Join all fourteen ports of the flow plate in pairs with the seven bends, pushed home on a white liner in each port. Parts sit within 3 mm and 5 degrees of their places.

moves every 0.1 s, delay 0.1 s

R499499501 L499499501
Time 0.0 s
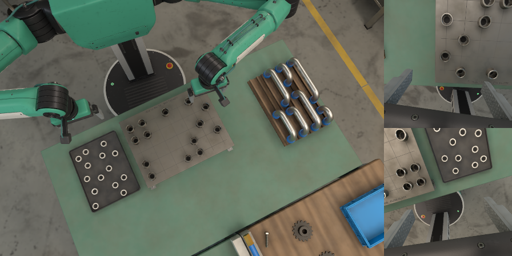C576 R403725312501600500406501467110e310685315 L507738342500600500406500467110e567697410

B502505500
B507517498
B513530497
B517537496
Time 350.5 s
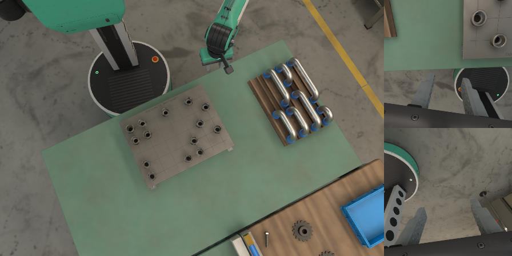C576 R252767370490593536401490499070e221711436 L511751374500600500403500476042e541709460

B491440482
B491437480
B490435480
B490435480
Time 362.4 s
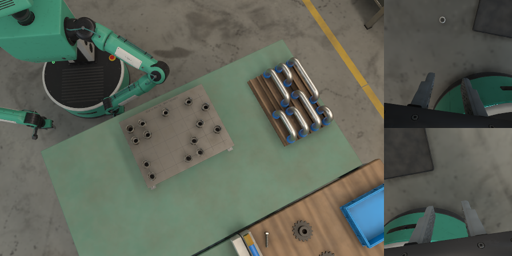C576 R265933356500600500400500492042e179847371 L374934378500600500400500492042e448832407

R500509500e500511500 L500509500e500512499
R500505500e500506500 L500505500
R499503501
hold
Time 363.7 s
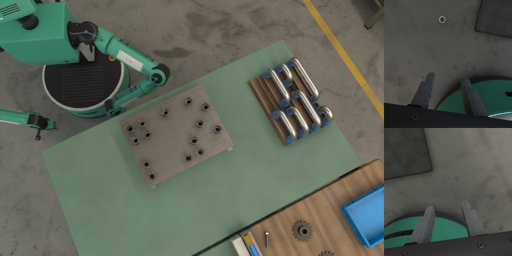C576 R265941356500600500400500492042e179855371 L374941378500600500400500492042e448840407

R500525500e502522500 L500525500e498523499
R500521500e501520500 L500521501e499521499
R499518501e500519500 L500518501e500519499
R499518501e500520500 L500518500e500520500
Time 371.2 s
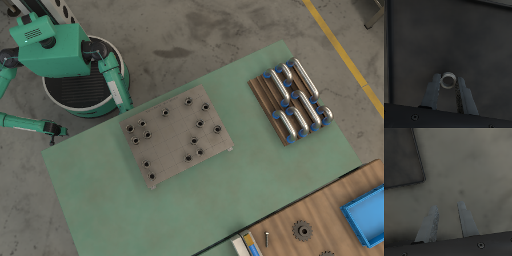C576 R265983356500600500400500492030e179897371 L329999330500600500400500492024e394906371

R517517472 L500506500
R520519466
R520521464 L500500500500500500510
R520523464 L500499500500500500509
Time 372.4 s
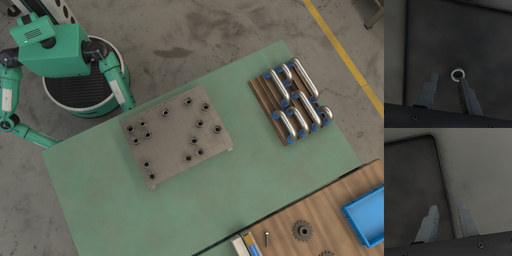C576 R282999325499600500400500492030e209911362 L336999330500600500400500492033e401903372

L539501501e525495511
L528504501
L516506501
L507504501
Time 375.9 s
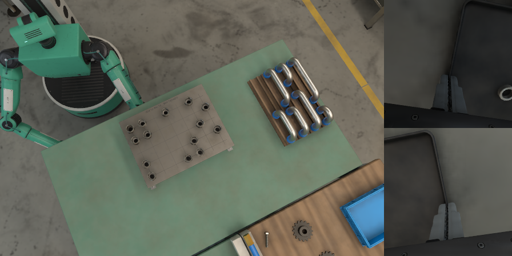C576 R281999326500600500400500492003e210913363 L353999332500600500400500491002e410904378

R500486509 L499487509e507491500
R500487509 L499487509
R500490506 L499489506
R500493504 L499493505
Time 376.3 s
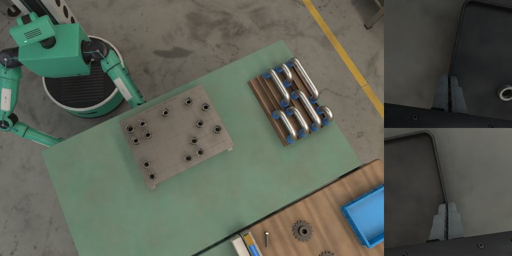C576 R281999330500600500400500492003e207910363 L353999336500600500400500491002e414900378

R501496502
R501498501
hold
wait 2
R501495501 L500495501
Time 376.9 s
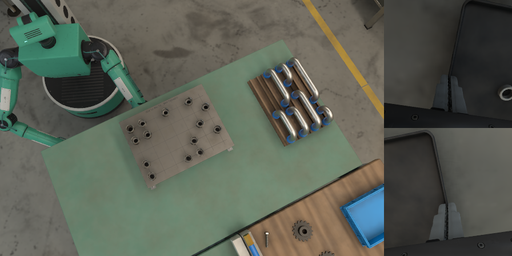C576 R281999331499600500400499492003e206910363 L353999337500600500400500491002e415899378

R500491502 L499491502
R500485503 L499484503
R500479505 L499479505
R500474506 L499474506
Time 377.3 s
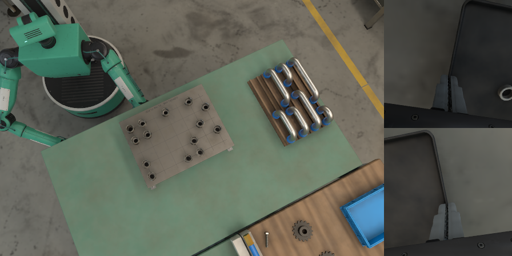C576 R281999332499600500400499492003e204908362 L353999338501600500400501491002e417898379

R500471507 L499472507
R500471507 L499470507e510484500
R500470507 L499470507e510483500
R500470507 L499470507e510485501
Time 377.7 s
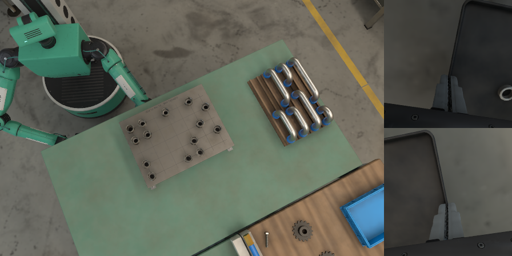C576 R281992335499600500400499492003e199903361 L353992341501600500400501492002e422892379

R500471507 L499471507e510486502
R500471507 L499471507e509486502
R500470508 L499470507
R500471508 L499471508
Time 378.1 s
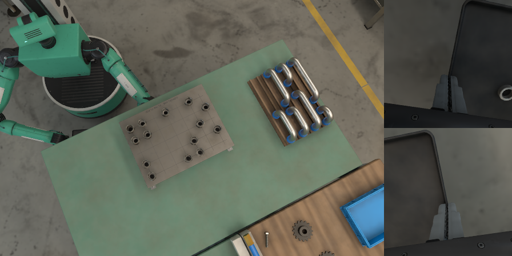C576 R280979338499600500400499492003e195898360 L352979344500600500400500492002e426885380

R500471509 L499471509
R499471511 L499472511
R499472512 L499472512
R499473512 L499472512e507486503
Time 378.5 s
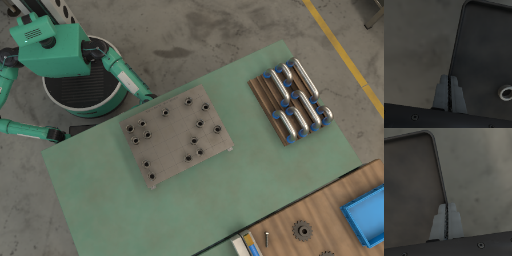C576 R280967342499600500400499492003e192893360 L352967348500600500400500492002e430879382

R499472512 L499472512e506485502
R499473513 L499473513
R500473513 L499473513
R499475511 L499474511
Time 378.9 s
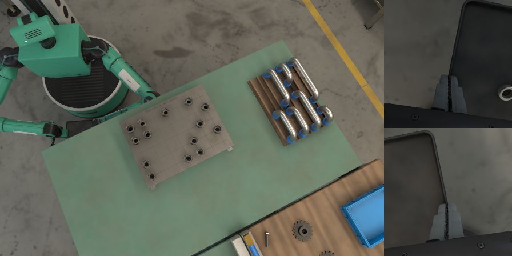C576 R280955348500600500400500492003e189888359 L351955354500600500400500492002e434873384

R499478510 L499478509
R500484507 L499484507
R500490504 L499490505
R500495502 L499495502
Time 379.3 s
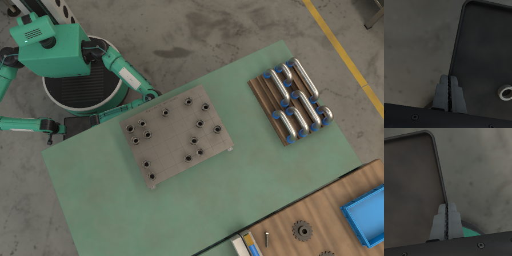C576 R279947351500600500400500492003e188884359 L351947357500600500400500492002e436870385

R500498501 L500498501
hold
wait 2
B499501504
B497503516
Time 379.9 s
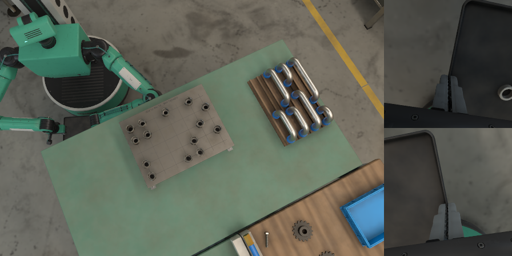C576 R279947352500600500400500492003e187884359 L351947358500600500400500492002e436869386

B495506533
B492509548
B490511558
B489512564
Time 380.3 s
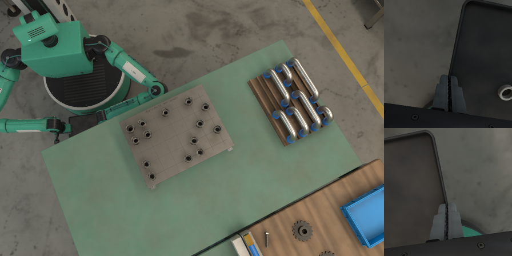C576 R292947353500600501402500483003e200884352 L363947365500600500402500482002e445869401

B489512565
B490511560
B492509550
B494506537
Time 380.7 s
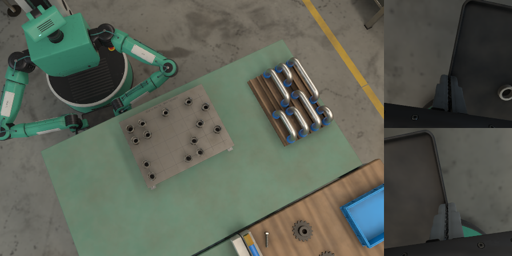C576 R318947359499600500407500464003e227884340 L385947385500600500407500464002e459869435

B497503519
hold
hold
hold
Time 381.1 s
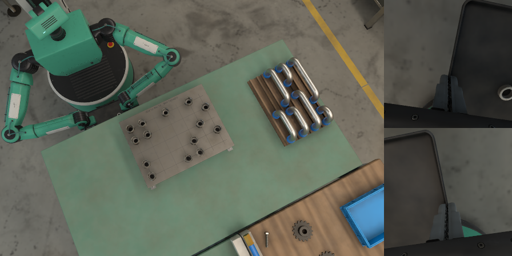C576 R327947362499600500409500458003e238884337 L392947393500600500409500458002e462869448

hold
R500498500 L500498500
R500496500e500497500 L500496500e500497500
R500492500e500493500 L500492500e500493500
R500489501e500490500 L500489501e500490500
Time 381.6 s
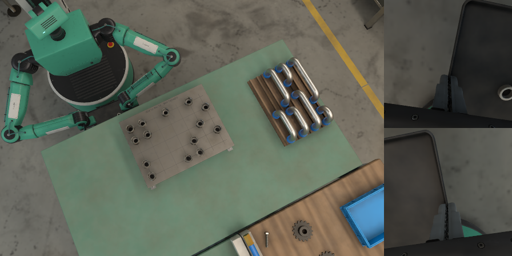C576 R327946362499600500409500458003e238883337 L392946392500600500409500458002e462869448

R500486501e500488500 L500486501e500488500
R499483500e500484500 L499483500e500484499
R499480500e500481500 L499480500e500481499
R500477500e500479500 L500477500e500480500
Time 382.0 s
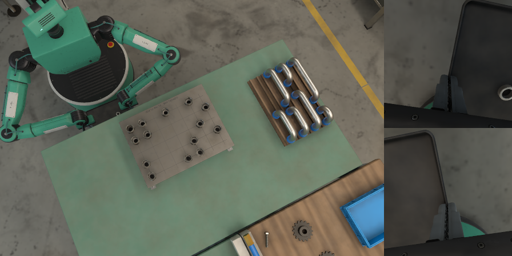C576 R326939362499600500409500458003e238878337 L392939392500600500409500458002e462863448

R500475500e501478500 L500474501e500478500
R500473500e501477499 L500473501e500477500
R500476500e500479499 L500476500e500479500
R500480500e500481500 L500480500e500481500
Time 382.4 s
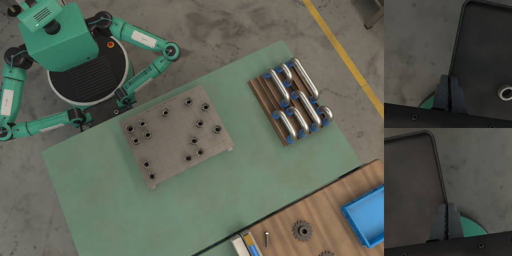C576 R326928362500600500409500458003e237868337 L392929393500600500409500458002e462853448

R499479501e500480500 L500479500e500480499
R499479501e500481500 L500479500e500481499
R500481500e500482500 L500481500e500483500
R500481500e501482500 L500480501e500482500
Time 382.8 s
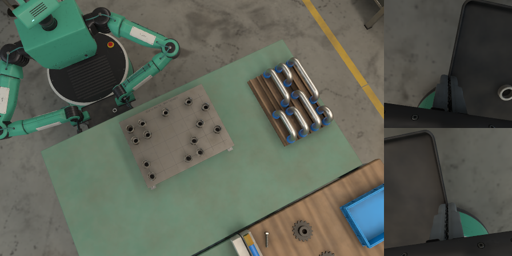C576 R326920362500600500409500458003e237859337 L392920392500600500409500458002e462845448

R500482500e500482500 L500481501e500482499
R499482500e500482500 L499481500e500482499
R499481500e500482500 L499481500e500482499
R500480501e501482500 L500480500e500482500
